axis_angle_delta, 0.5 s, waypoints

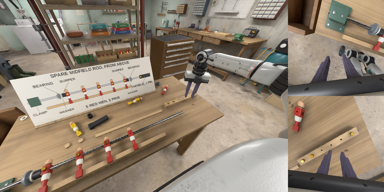R 459 -520 916, -3 1 -100, -61 -79 1, 30. L 239 418 965, -12 -5 -99, 47 -88 -1, 42. Base. Head -25 42. Camera 146 -35 1349, 67 -31 -67, -42 -91 0

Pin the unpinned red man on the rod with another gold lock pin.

right position: 3.1 -8.5 -0.6; rotation: -0.06 -0.20 -0.98 7.4
left position: 0.0 0.0 0.1; rotation: 0.99 0.10 0.03 0.1
base: 0.0 0.0 0.0
